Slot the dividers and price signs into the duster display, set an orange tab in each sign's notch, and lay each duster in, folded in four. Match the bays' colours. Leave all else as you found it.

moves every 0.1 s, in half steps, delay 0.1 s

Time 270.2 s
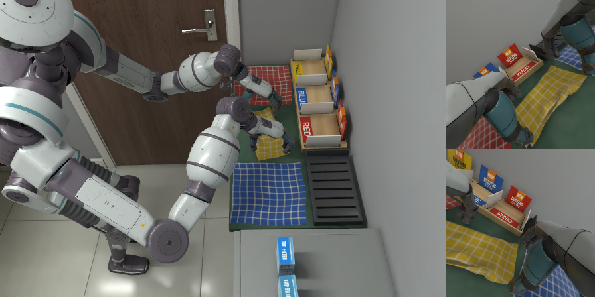C551 R521764464501600501600500496090t522502653i530613655m506613654e440743368 L517764513500600501402500519088t521496654i530387655m505388654e407771563

R497490463 L505498489499522502500
R497490463 L506498487500522500500
R497490463 L504500488500522500500
R497490463 L504498488498522499500
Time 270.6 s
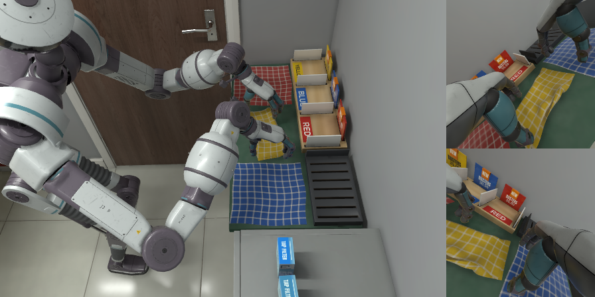C551 R521761456500600500600500496090t522502653i530613655m506613654e438741361 L518764510500600501406500535090t522498653i530387655m505387654e409769565

R497492463 L505496489498522499500
R497490463 L504498488499520502500
R497490463 L504500488499520502500
R497490463e488486469 L504498488500522500500
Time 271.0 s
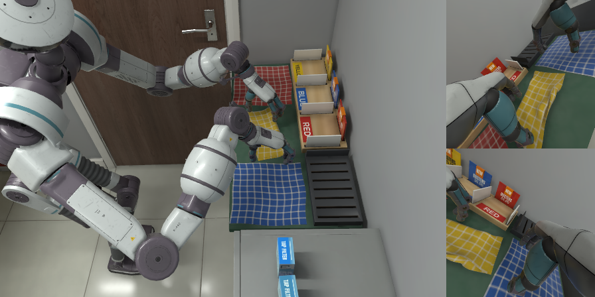C551 R520759448500600500600500496090t522502653i530613655m506613654e435740355 L519763507500600500413500550090t522498653i530387655m505387654e411767567

R497490463 L505498489500522500500
R497488463 L505498486500522500500
R497492463 L504500488499522502500
R498492462 L505498489499522502500
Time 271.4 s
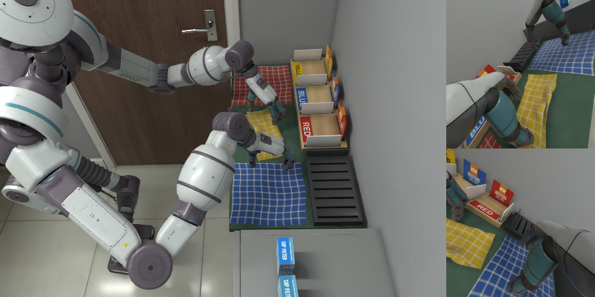C551 R519757440500600500600500496090t522502653i530613655m506613654e432738349 L520763505500600501423500563090t522498653i530387655m505387654e414764567

R496496460 L505498489500520500500
R497496463 L504498488500520500500
R497496463 L504500488500522500500
R497498463 L504500488500522500500
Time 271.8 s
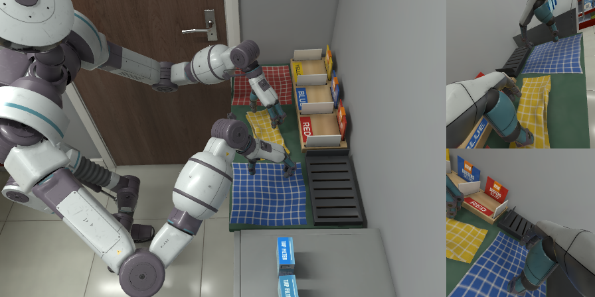C551 R518756432500600500600500496090t522502653i530613655m506613654e428736343 L521763502500600500434500575090t522498653i530387655m505387654e418762568

R496502460e480488469 L505502489500522500500
R496502460e480486469 L504504488500522500500
R498502462 L504504488499522502500
R497502463 L503504490499522502500
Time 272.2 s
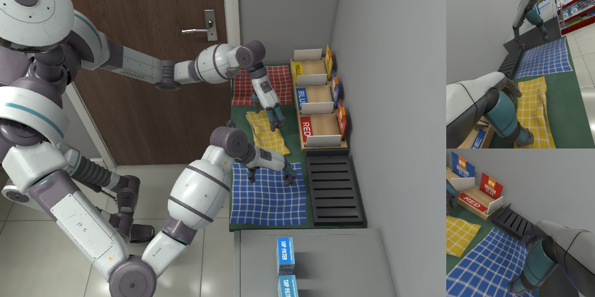C551 R518756424500600500600500496090t522502653i530613655m506613654e423734336 L522763500501600501447500585090t522498653i530387655m505387654e421760567

R496502460 L503504490500520500500
R498502462 L504504488500520500500e516496487
R498502462 L504504488500522500500
R498502462 L504506488500522500500
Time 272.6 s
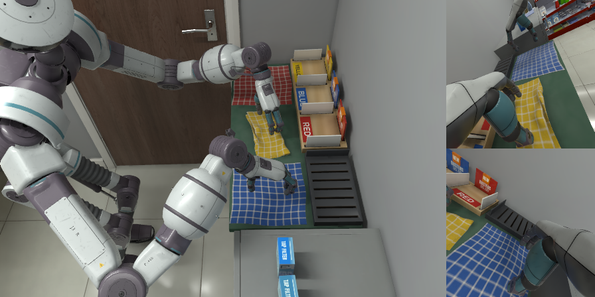C551 R517756416500600500600500496090t522502653i530613655m506613654e419733331 L522764497501600500461500592090t522498653i530387655m505387654e425758566

R496500460 L504506491502522501500
R495500465 L503504490500520503500
R498502469 L504502491500518500500
R497502476 L503502492500514500500
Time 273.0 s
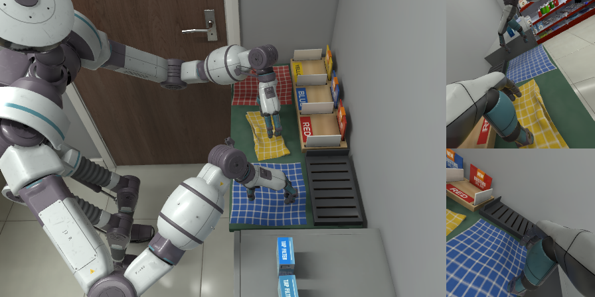C551 R516756407500600500600500496090t522502653i530613655m506613654e414731326 L523765495500600500477500597090t522498653i530387655m505387654e429756564

R498502482 L501502496500510500500
R498500489 L500502497
R501500496 L501502498500502500500
hold
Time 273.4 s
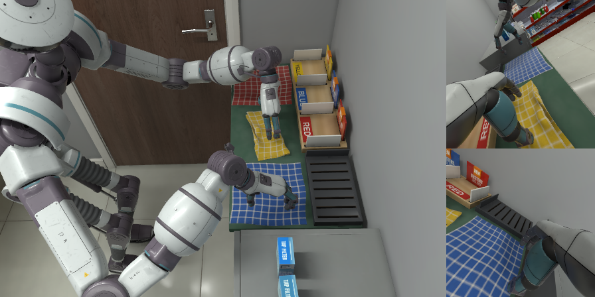C551 R516757403500600501600500496090t522502653i530613655m506613654e411730323 L523765493501600500485500599090t522498653i530387655m505387654e431755563

hold
hold
L499502502
L499506502
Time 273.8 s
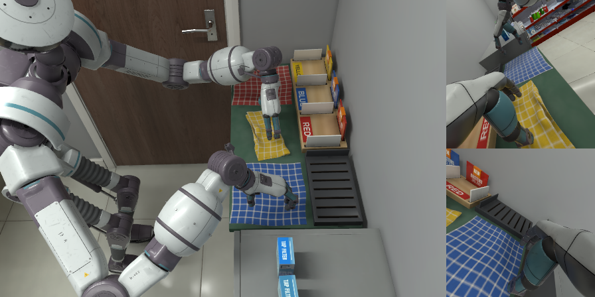C551 R516757403500600500600500496090t522502653i530613655m506613654e411730323 L523765493500600500485500599090t522498653i530387655m505387654e431755562

L500512500
L500516500
L500520500
L499522502
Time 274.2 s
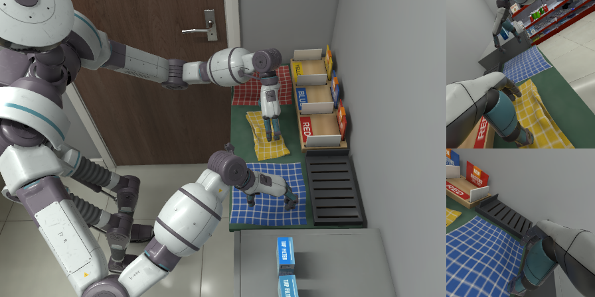C551 R516757403500600500600500496090t522502653i530613655m506613654e411730323 L523768493500600500485500599090t522498653i530387655m505387654e430756562

L499520502
L500516500
L500512500
L498510499499498502500
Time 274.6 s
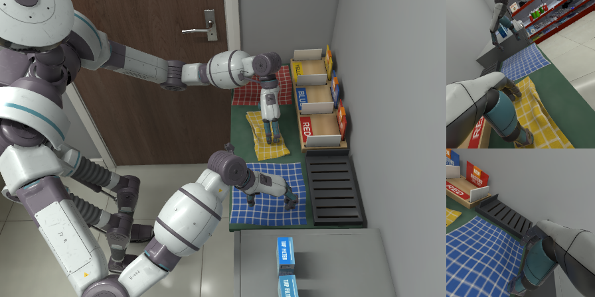C551 R516757403500600500600500496090t522502653i530613655m506613654e411730323 L523772494500600500485500599090t522498653i530387655m505387654e428757563

hold
L500502500500500500500
hold
hold
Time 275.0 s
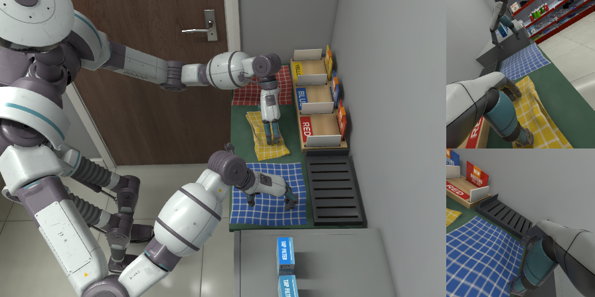C551 R516757403500600500600500496090t522502653i530613655m506613654e411730323 L523773494500600500484500599090t522498653i530387655m505387654e428757562

hold
L500502500
L500504500
L500506500
L500508500
hold
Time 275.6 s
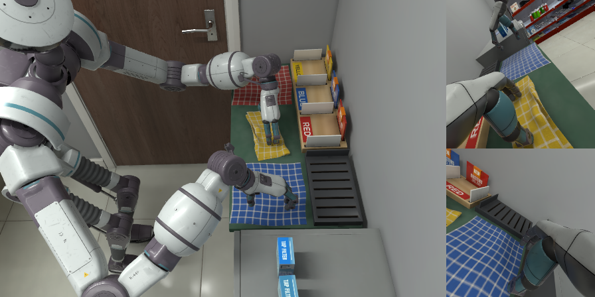C551 R516757403500600500600500496090t522502653i530613655m506613654e411730323 L523774494500600500484501599090t522498653i530387655m506387654e428757562

hold
hold
Lm500499501
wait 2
Lt500497500i500503500m500503500
Lt500494500i500507500m500507500
Lt500491500i500510500m500510500
Lt500489500i500512500m500512500
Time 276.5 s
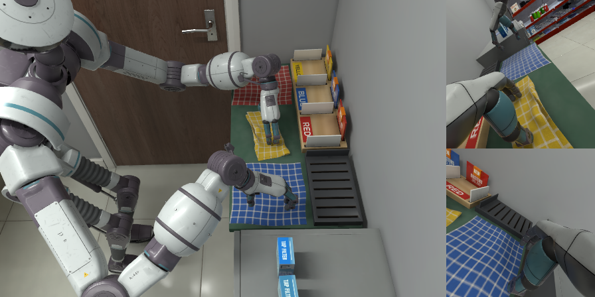C551 R516757403500600500600500496090t522502653i530613655m506613654e411730323 L523774493500600499485501599085t522495653i530390654m506390655e428758562

Lt500489500i500512500m500512500
Lt500489500i500512500m500512500
Lt500490500i500512500m500512500
Lt500490500i500512500m500512500
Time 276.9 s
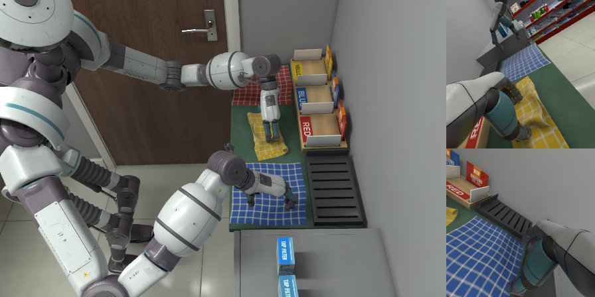C551 R516757403500600500600500496090t522502653i530613655m506613654e411730323 L523773493500600499484501599063t521485653i530401655m506404655e428758562

Lt500490500i500512500m500512500
Lt500490500i500498500m500511500
Lt500490500m500506500
Lt500489500m500504500
